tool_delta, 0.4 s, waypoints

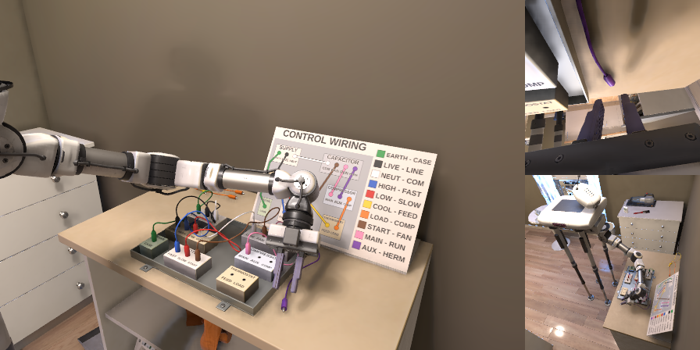R 52 508 612, -21 70 -68, 95 0 -30, 27. Base. Camera 560, 0 39 92, 100 -1 0

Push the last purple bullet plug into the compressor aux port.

R526502525501502500500 B500500500
